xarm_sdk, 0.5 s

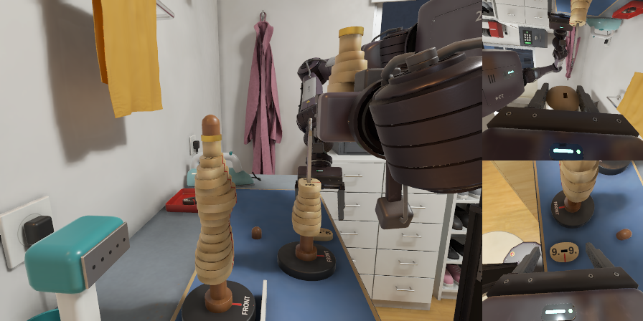R 392 -128 71, 25 52 -82, 90 -44 0, 92. L 499 109 333, -35 -94 0, 94 -35 0, 55. Base. Camera 731 435 350, -23 -95 -21, -97 24 -2
right.set_servo_cartesian([392.3, -128.4, 70.9, -179.8, -35.2, 63.6])
right.set_gripper_position(707)
left.set_servo_cartesian([498.6, 108.9, 333.3, 168.6, 89.9, 58.1])
left.set_gripper_position(424)
base.move(0.0, 0.0, 0.0)

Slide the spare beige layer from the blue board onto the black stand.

right.set_servo_cartesian([394.8, -124.9, 48.8, -179.6, -35.2, 63.9])
left.set_servo_cartesian([498.4, 108.9, 333.3, 167.4, 89.9, 56.9])
left.set_gripper_position(349)
base.move(0.0, -0.1, 0.0)
